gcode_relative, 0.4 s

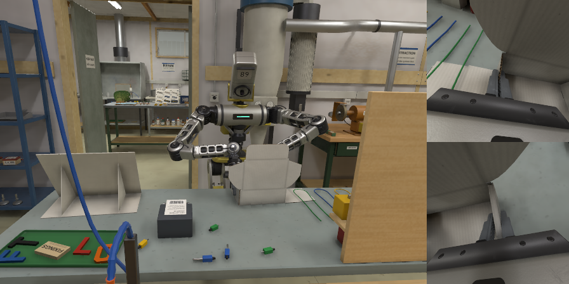R 475 -113 38, 58 -3 -81, 0 -100 3, 14. L 490 95 50, 84 -1 -54, -1 -100 1, 3. Base. Camera 1518 -404 550, -96 16 -25, 16 99 2

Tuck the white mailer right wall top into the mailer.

T1 G91 G1 X-0.2 Y-2.3 Z1.0 A3.5 B-0.1 C-0.2 S4.5
T2 G91 G1 X0.0 Y0.0 Z0.0 A0.0 B0.0 C0.0 S3.2
